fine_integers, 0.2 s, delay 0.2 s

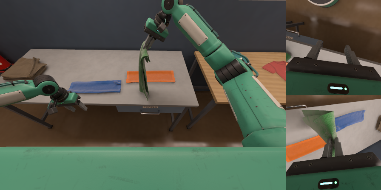R 676 -15 1222, -1 48 -88, -3 88 48, 8. L 417 364 1000, -1 -18 -98, 0 98 -18, 65. Base. Head 0 54. Camera 129 2 1543, 58 0 -81, 0 -100 0
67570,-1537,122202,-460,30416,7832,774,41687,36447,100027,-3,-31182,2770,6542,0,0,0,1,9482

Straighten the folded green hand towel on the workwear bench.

67078,4615,123443,-122,30369,8147,432,41684,36426,100030,-6,-31184,2759,6542,10,9,0,5,9481
